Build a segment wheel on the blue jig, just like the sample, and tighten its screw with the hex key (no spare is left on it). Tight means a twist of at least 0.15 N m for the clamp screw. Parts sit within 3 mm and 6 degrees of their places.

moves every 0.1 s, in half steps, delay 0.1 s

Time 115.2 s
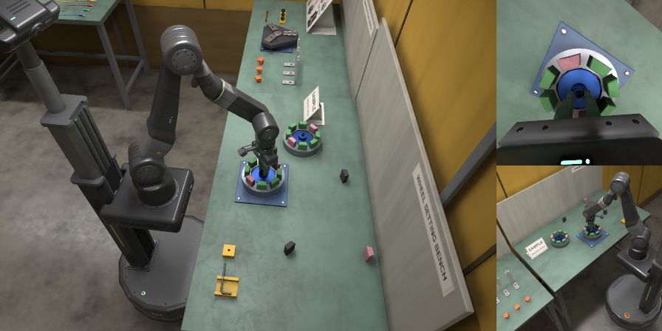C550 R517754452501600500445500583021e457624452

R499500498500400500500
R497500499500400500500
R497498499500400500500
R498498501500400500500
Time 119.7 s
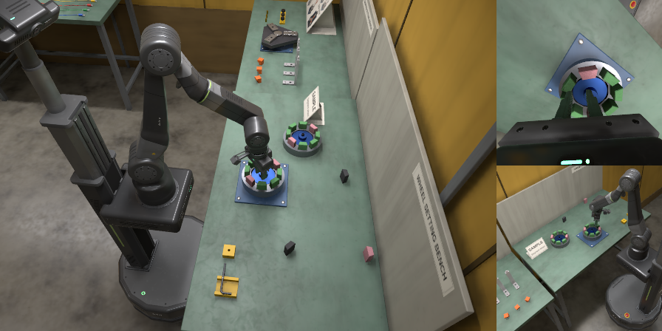C550 R513745439511599508442499582026e445618443

R469516404515474484500
R469516404513474485500
R467516405515474484500
R466514407515474486500
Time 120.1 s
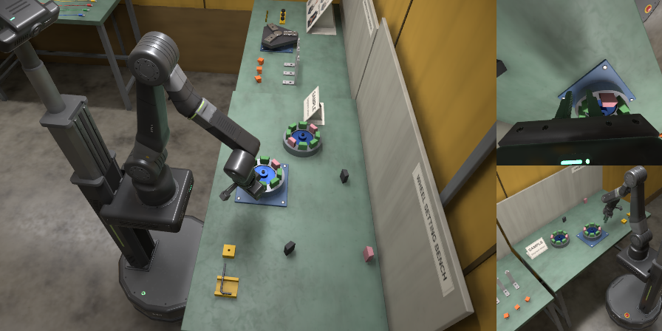C550 R506748418522595523427500569026e444618432

R468514407516472488500
R467516405517472489500
R465516406517474489500
R464516407517474489500
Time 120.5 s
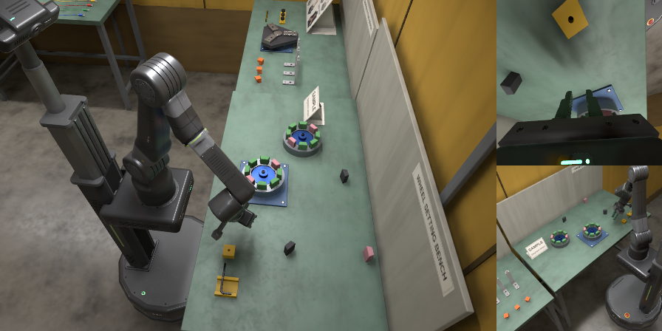C550 R499752398525588540415500553026e449623415

R464514408518474491500
R464514408519476493500
R464514408519476493500
R464514407521474492500
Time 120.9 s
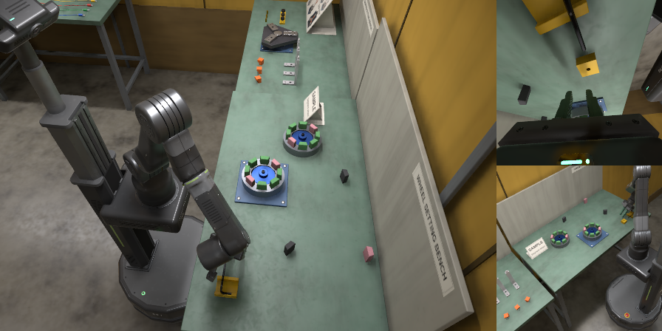C550 R492755377522580556407500536026e453632394

R463514409520474495500
R464514413521476497500
R469510426516480497500
R477508449511486499500
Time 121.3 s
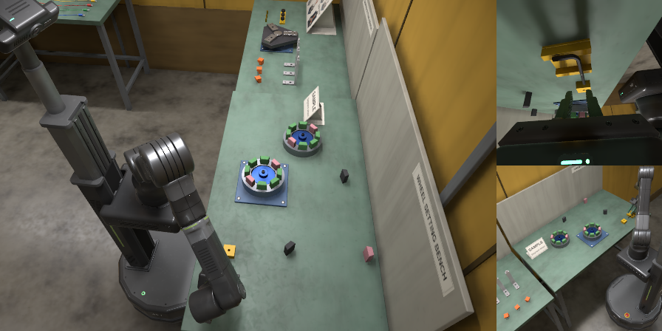C550 R484758356513569571402500518026e456647374

R488504475506492499500
R494500492
hold
hold
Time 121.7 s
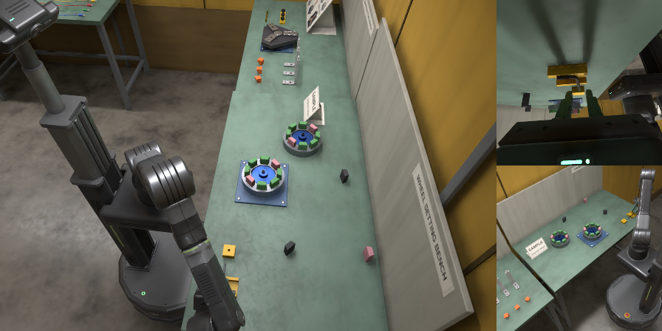C550 R480759349509564576401501511026e456654367

hold
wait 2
R500498504
hold
hold
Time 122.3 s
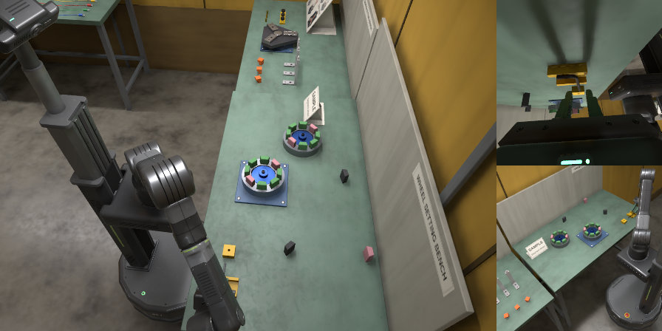C550 R481759349509564576401501511026e456654367

hold
R499510503
R501520502
R501526502501500502500
R501526502
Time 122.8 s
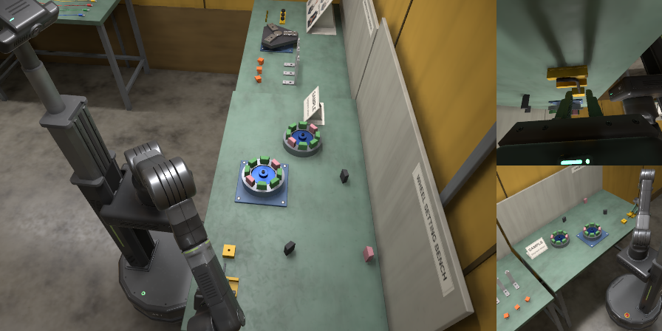C550 R481761349509564576401500511026e457655366

R499524503
R499518503
R499510503
R498502501
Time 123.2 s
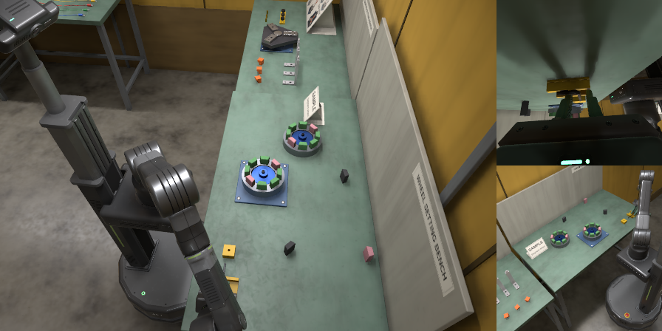C550 R481767349508564576401500511026e458659364

hold
R498498501500500500475
hold
hold
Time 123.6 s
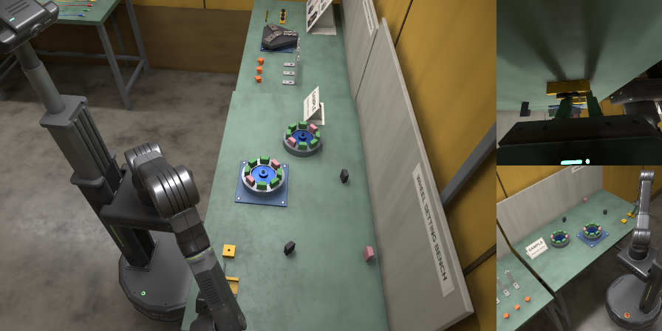C550 R481767349508564576401500511026e458659364

hold
hold
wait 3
R499484503497500499500
R499466507494498501500
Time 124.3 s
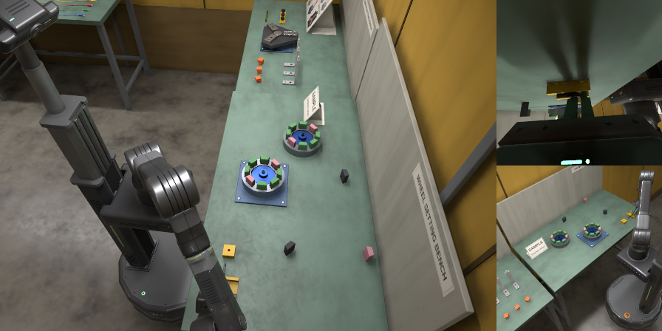C550 R481767349508564576401500511006e458659364

R503452525485492501500
R509446547476484501500
R516450565467478500500
R520460577460474500500
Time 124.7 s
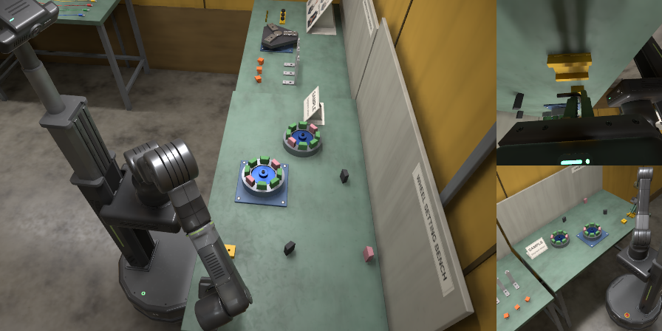C550 R483757356502574567400500503006e458648374

R521468585459474498500
R524470591462476496500
R527472592464476495500
R528472591463476493500
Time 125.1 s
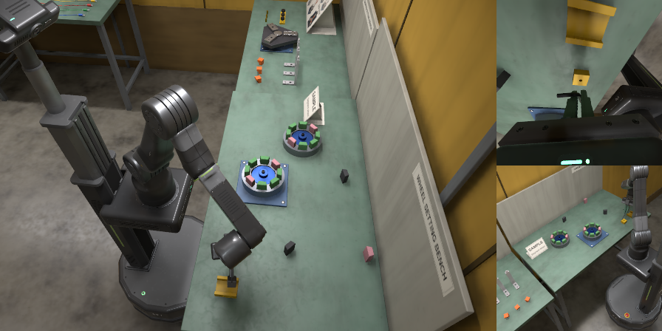C550 R488750374493591542401500484006e456631400

R528470591465478492500
R529470592466478490500
R529470592467476487500
R529468592469476486500
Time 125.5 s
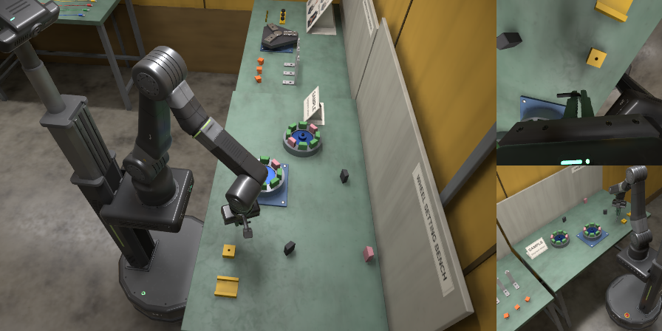C550 R494745391493598518405499469006e449621423

R531468592468478484500
R534468593467478483500
R534468593469478482500
R534468593471476481500
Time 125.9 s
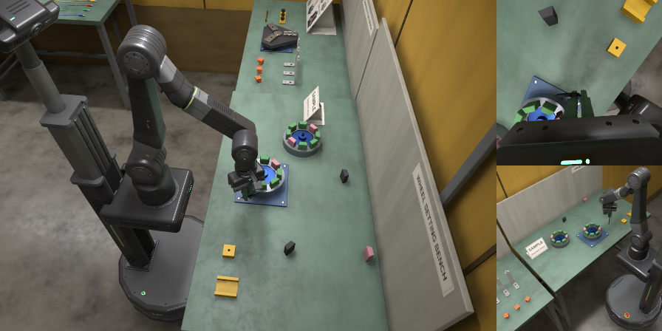C550 R502737414505599489413499451006e436616438

R534468593473476480500
R536468592472478478500
R536470589471476476500
R537476586472474474500
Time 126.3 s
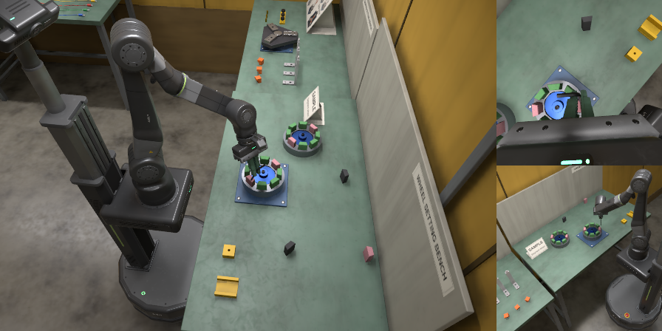C550 R510730434524592470422499437006e429615444

R534490579474476473500
R530506566477478476500
R519520540485484483500
R510528515492490488500
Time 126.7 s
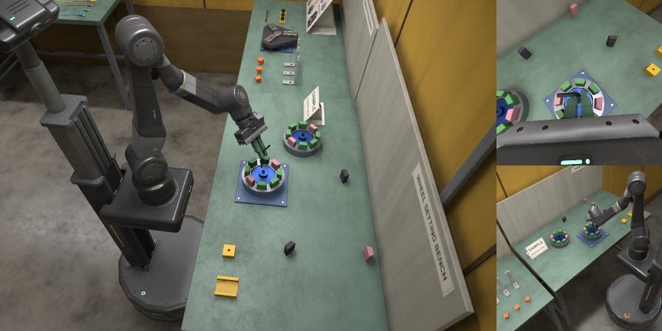C550 R517729451546579459435499424006e432616450

R504520500
R500508496
hold
hold
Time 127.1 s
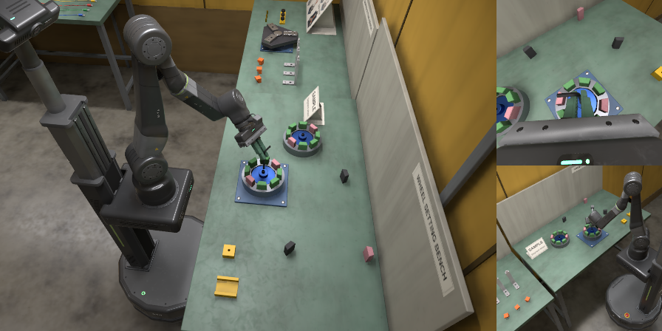C550 R518733452550577459437500422006e436617453

hold
hold
hold
R500500496
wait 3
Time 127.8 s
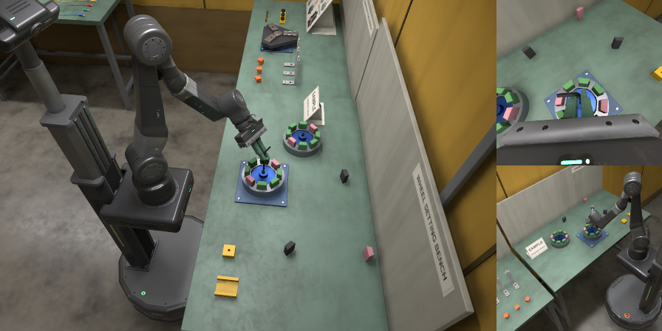C550 R518733451550577459437500423006e437617453

R497502499500502500500
R497504499498504501500
R497506499498504501500
R500508500
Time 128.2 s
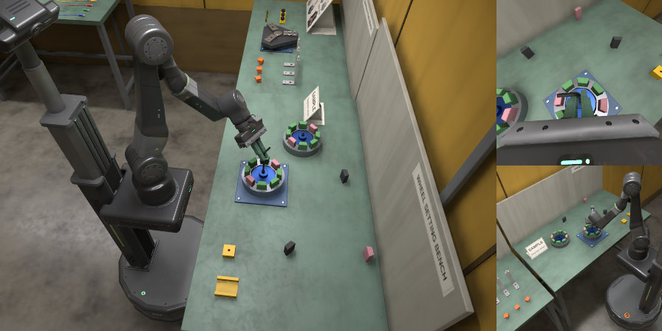C550 R517734451548577458435499424006e437617454

R499508498
R499508498
R499506498
R500506500
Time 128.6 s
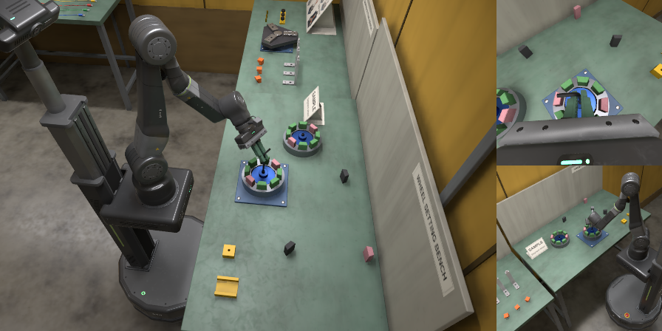C550 R517735451548576457435499424006e439618455

R499506498
R499510498503500501500
hold
hold
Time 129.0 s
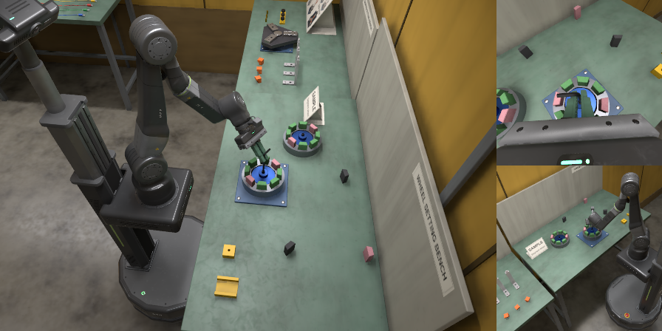C550 R517736451549576457435499424006e440618455

R500506500
R500502500
hold
hold
R498500501
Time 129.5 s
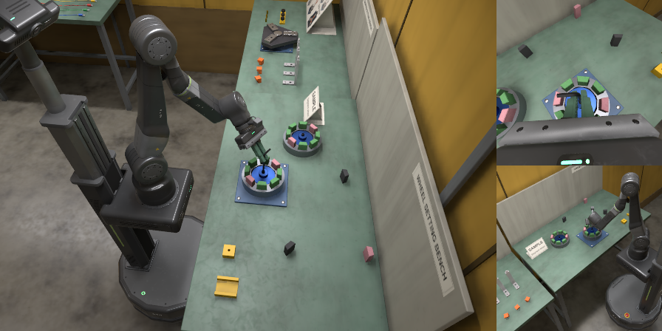C550 R517736451548577458435499424006e440618455

hold
hold
hold
R498500501
R500502500
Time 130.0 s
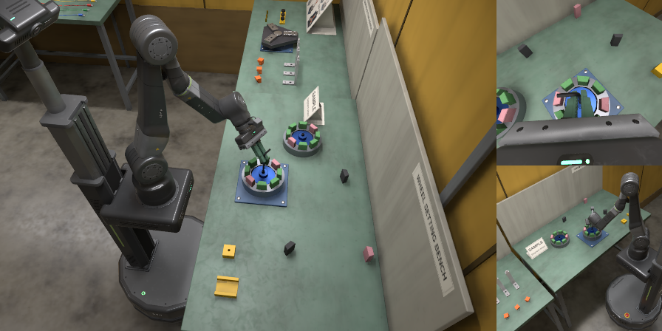C550 R517736451548577458435499424006e440618455

R499504498
R499504498
hold
R498500501
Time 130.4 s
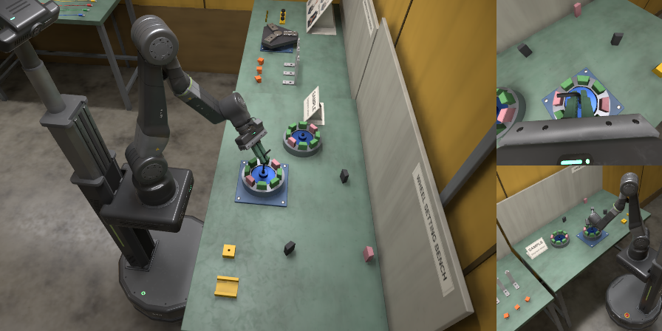C550 R517737451548577458435499424006e440618455

hold
hold
R499500498500514500500
R499500498500530500500
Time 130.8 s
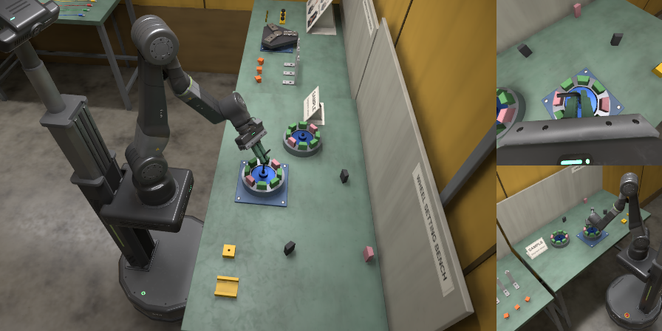C550 R517737451548577457434499425006e441618455

R499500498500536500500
R499500498502536499500
R499500498502536499500
R497500499500536500500
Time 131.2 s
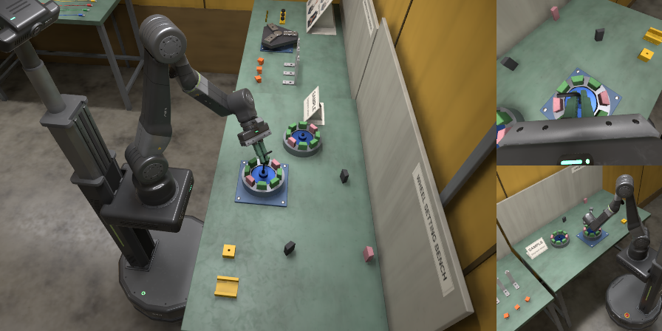C550 R517737451534577446416499445006e445620460

R497500499500536500500
R497500499502536499500
R498500496502536499500
R498500496499536498500
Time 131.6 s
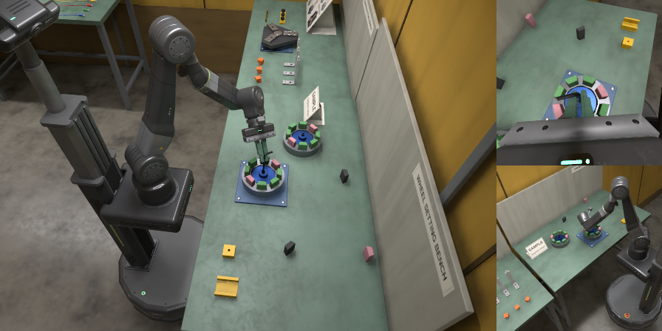C550 R517737451518577439405499470006e450623464

R499500498500536500500
R499500498500536500500
R497500499500538500500
R496500497500538500500
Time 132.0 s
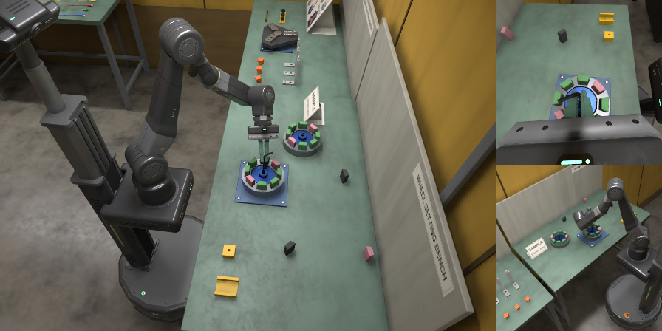C550 R517737451502577436400499496006e455626466

R498500496502536499500
R497500499502536499500
R496500497502538499500
R497500499502538499500
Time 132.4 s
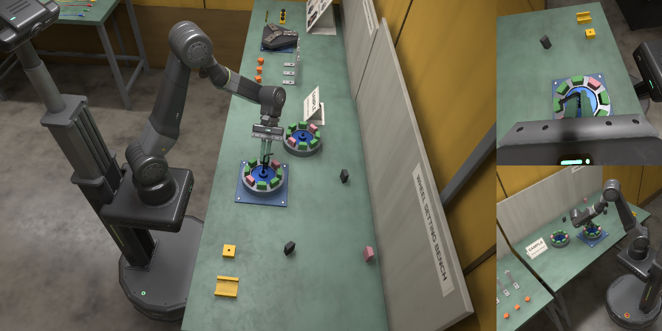C550 R516737451485576437403499522006e461629467

R497500499502538499500
R496500497502536499500
R496500497502524499500
hold
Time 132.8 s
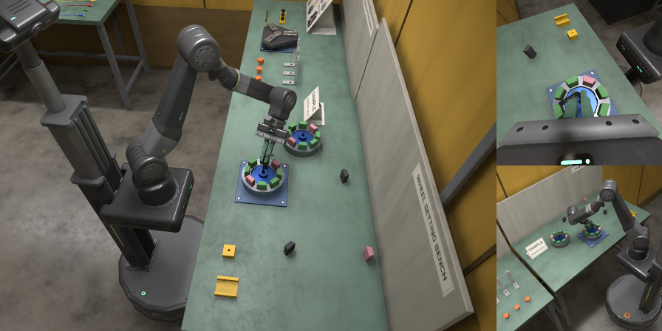C550 R516737451470576442411499545006e466631467

hold
R499500498503488501500
R499500498503472501500
R501500497504464498500
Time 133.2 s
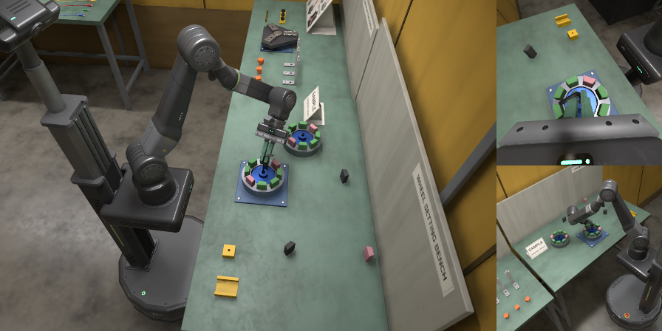C550 R516737451473576441408499540006e466631467

R502500499504462498500
R502500499502460499500
R500500500500460500500
R501500502500460500500
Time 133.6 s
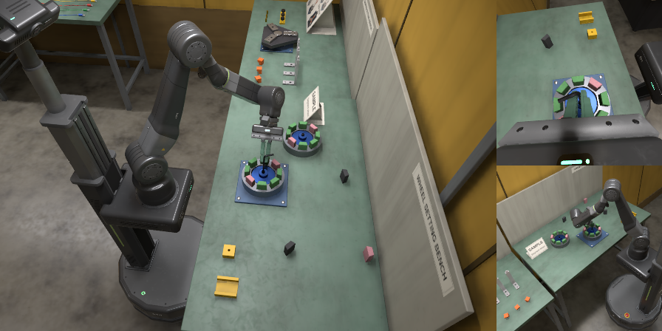C550 R516737450491577436401499513006e460628467

R501500502502460499500
R500500500503460501500
R501498497501464502500
R501484497500478500500
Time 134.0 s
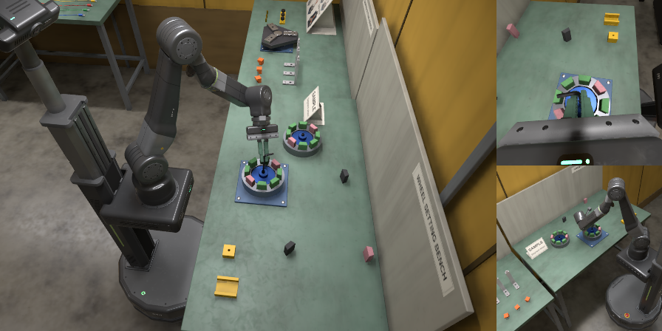C550 R517737451510577437401499484006e454625466

R498464496504492500500
R491442482515502504500
R481444460530508508500
R473472435542510509500
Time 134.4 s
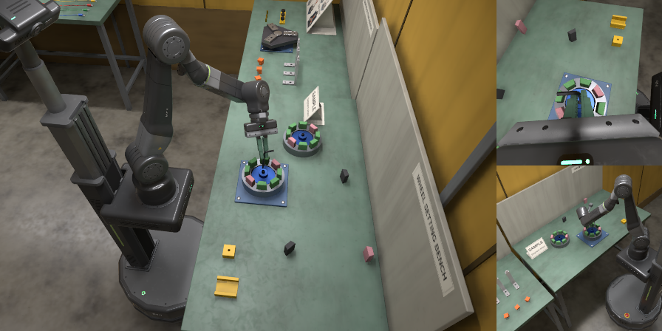C550 R516729448511582444402499478006e447621460

R467502418546510509500
R465522410542510509500
R464532408537510507500
R466538407536510505500
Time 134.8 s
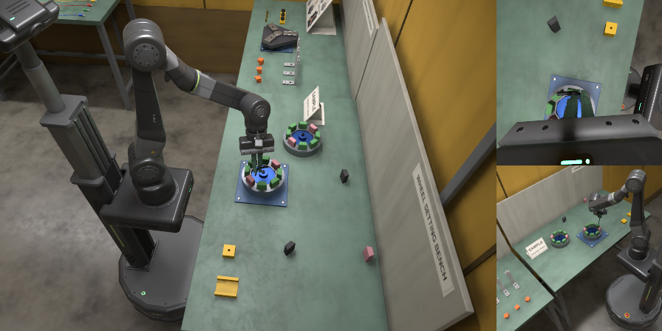C550 R509730431503596473401499485006e436616446

R466538407535508503500
R466536407535508503500
R466536407535508503500
R468536407535508503500
